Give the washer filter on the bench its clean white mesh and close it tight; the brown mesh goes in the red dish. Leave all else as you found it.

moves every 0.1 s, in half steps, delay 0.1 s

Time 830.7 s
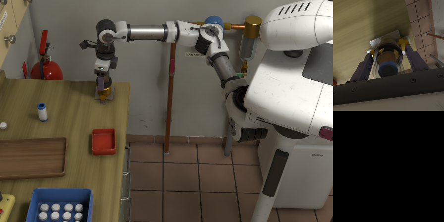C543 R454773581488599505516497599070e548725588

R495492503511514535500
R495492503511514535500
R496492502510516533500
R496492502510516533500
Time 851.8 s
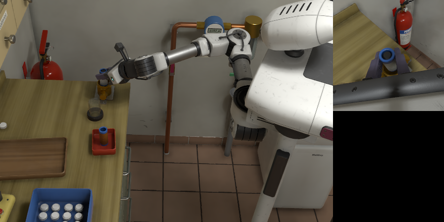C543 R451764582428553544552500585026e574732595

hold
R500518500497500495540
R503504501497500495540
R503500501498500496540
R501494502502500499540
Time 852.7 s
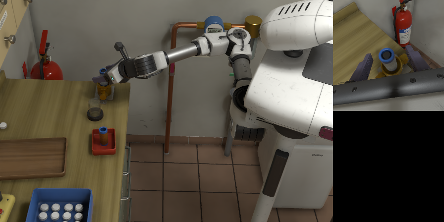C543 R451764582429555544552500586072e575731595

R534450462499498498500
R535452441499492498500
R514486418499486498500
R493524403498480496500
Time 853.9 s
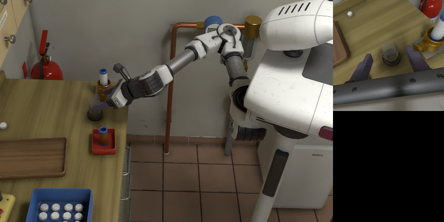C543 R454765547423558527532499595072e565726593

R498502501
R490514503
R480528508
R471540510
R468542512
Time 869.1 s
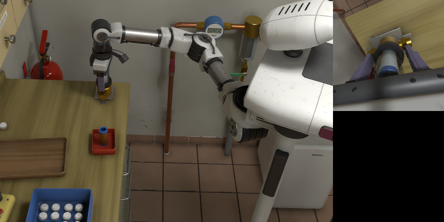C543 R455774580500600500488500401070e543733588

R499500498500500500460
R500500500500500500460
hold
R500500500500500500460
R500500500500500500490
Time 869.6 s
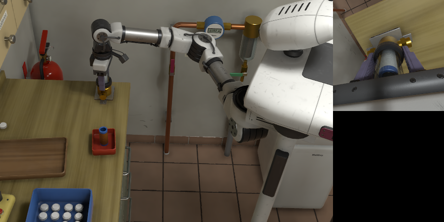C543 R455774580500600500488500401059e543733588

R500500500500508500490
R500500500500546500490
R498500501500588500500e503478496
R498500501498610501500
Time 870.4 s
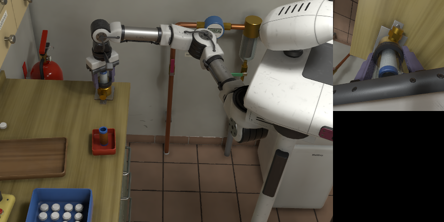C543 R455774580501600500414501449058e543728587

R501500502499616503500
R501500502499616503500
R501500502499614503500
R501500502502614504500
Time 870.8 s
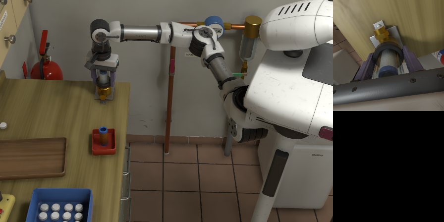C543 R454774580501600500402501518058e543725586

R502500504502616504500
R502500504502616504500e508496503
R504500503502616504500
R504500503502616504500
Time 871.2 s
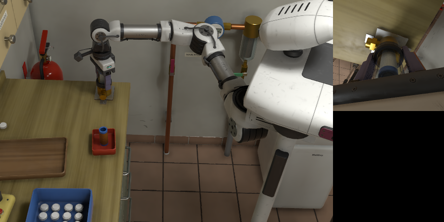C543 R454774580501600499455501589058e543723586

R503500501503616501500
R503500501502616499500
R503500501502614499500
R503500501502614499500
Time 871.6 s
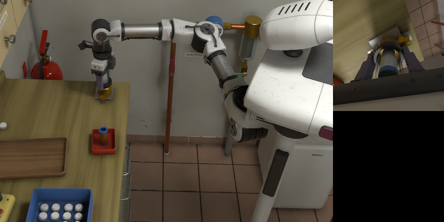C543 R454774580499600499535501594058e544720585

R503500501500616500500
R503500501500616500500e503488496
R502500499500616500500e502498499
R502500499500614500500e500512504
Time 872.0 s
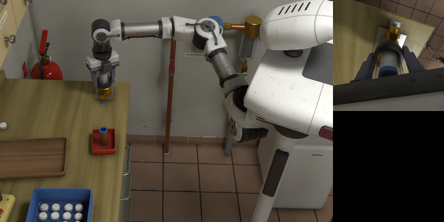C543 R454774580500600500588501548058e545716584

R502500499500614500500
R502500499498614501500
R502500499499616503500e502496499
R500500500501616502500e501506502
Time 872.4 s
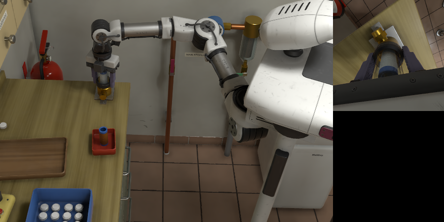C543 R455775580500600500592500460058e545716584

R500500500501608502500
R500500500501570502500
R500500500501528502500
hold
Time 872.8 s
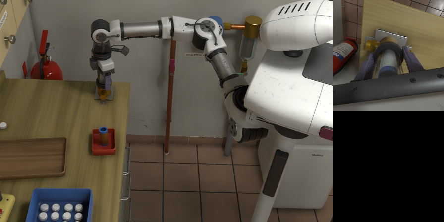C543 R455775580501600500544500410058e544716584

hold
R500500500501500502512
hold
hold
hold
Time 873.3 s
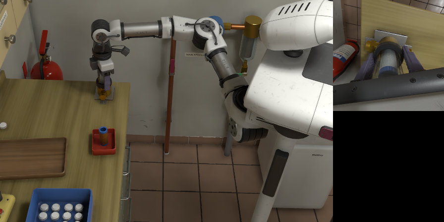C543 R455775580501600500542500409065e545716584

R498500501500492500500
R500500500500454500500
R500500500500412500500
R500500500500390500500
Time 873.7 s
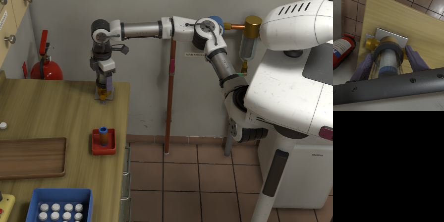C543 R455775580500600500560500420070e545716584

R500500500502386499500
R500500500502386499500
R500500500500384500500
R500500500499384498500
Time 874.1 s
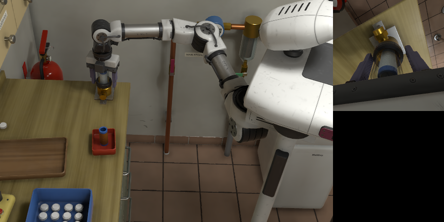C543 R455774580500600500598500478070e545720585

R500500500502384499500
R500500500502386499500
R500502500502386499500
R500500500500386500500
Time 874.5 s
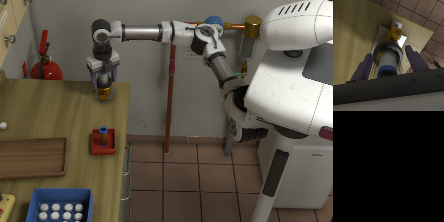C543 R455775580500600500576500565070e544724586

R500500500500384500500
R500500500499384498500
R499500498501384497500
R500500500502386499500
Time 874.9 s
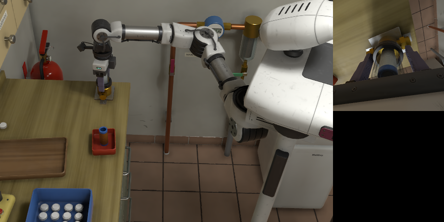C543 R455774580500600500515500599070e544727587

R500500500500386500500
R500500500500384500500
R500500500500384500500
R500500500502384499500
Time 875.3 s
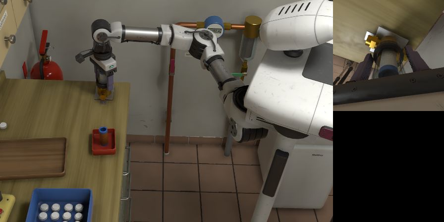C543 R455775580500600500430500571070e543729588

R500500500502386499500
R500500500501386497500
R500500500499384498500
R500500500500384500500
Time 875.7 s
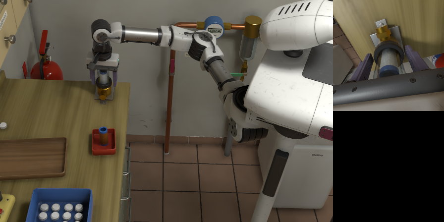C543 R455774580500600500400500498070e543731588

R500500500500384500500e500500500
R500500500502386499500e499488498
R500500500502386499500
R500500500502384499500
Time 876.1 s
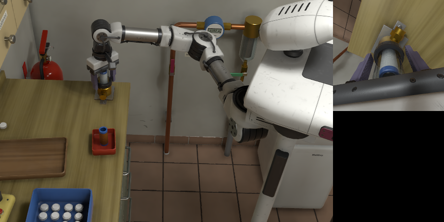C543 R455774580500600500433500425070e543731588

R500502500499392498500
R500500500499430498500
R500500500500472500500
hold
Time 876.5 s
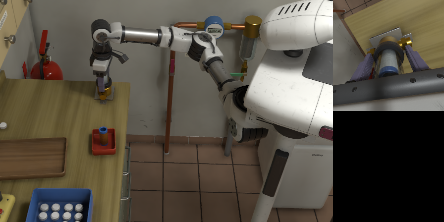C543 R455775580500600500489500401070e543732588

hold
R500500500500502500460
R500500500500500500460
R500500500500500500460
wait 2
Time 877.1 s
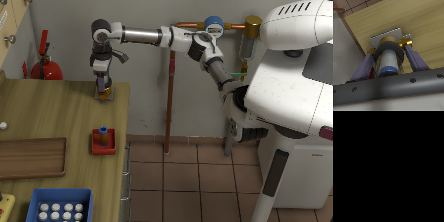C543 R455775580500600500490500401070e543732588

R500500500500500500460
R500500500500508500490
R500500500500546500490
R500500500500588500490
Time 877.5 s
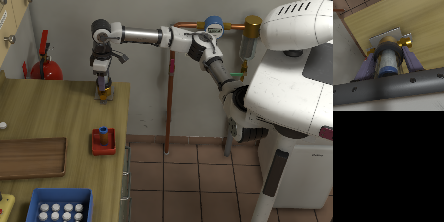C543 R455775580500600500484500401058e543732588

R500500500500610500500
R501502502500614500500
R501502502500616500500
R501502502499616503500
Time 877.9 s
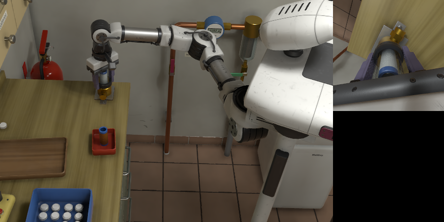C543 R455775580501600500420500439058e543730588

R501502502499616503500
R501502502499616503500
R501500502499616503500
R501500502499616503500
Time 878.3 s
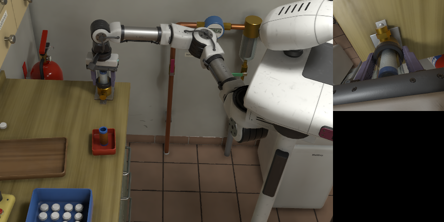C543 R455775580501600500402501517058e543728587

R501500502501616502500
R501500502501616502500
R501500502501614502500
R503500501501614502500
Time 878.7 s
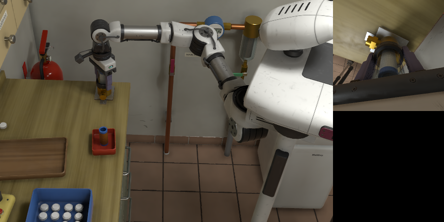C543 R454775580501600499446501584058e543725586

R503500501501616502500
R503500501501616502500
R503500501501616502500
R503500501503616501500
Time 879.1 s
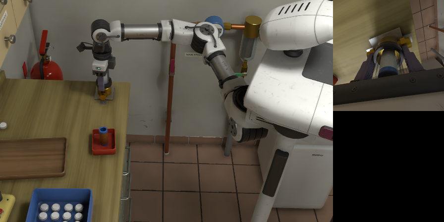C543 R454775580500600499524501597058e544722586

R503500501500616500500
R503500501500616500500
R503500501500616500500e503488496
R502500499500616500500e501506502
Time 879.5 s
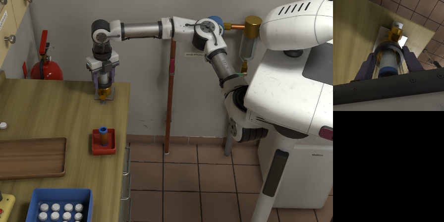C543 R454775580500600500582500557058e545717584

R502500499500614500500
R502500499501614502500
R502500499501616502500e501502502
R502500499501616502500
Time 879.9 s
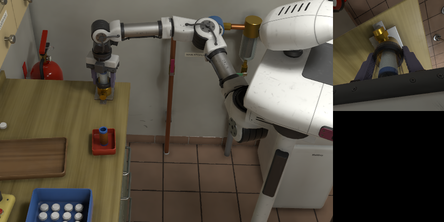C543 R455775580500600500595500469058e545716584

R500500500499616503500e503498501
R500500500499608503500
R500500500501570502500
R500500500501528502500
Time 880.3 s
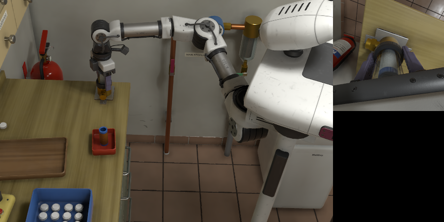C543 R455775580501600500546499411058e544716584

hold
hold
R500500500501500502512
hold
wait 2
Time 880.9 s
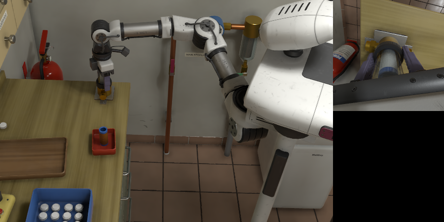C543 R455775580501600500541499409058e544715584

R500500500501492502500
R500500500500454500500
R500500500500412500500
R500500500502390499500
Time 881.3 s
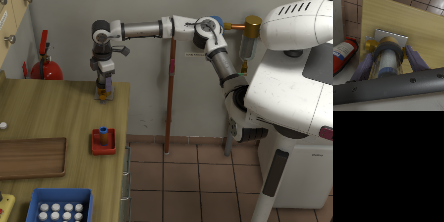C543 R455775580500600500552500415070e545716584

R501500502502386499500
R500500500502384499500
R500500500502384499500
R500500500499386498500
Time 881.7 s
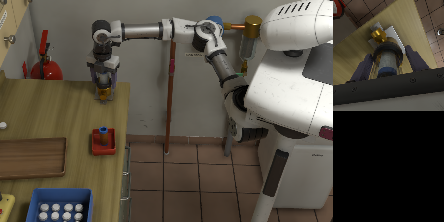C543 R455775580500600500598500478070e545720585

R500500500499386498500
R498500501500384500500
R500500500502384499500
R500500500502386499500
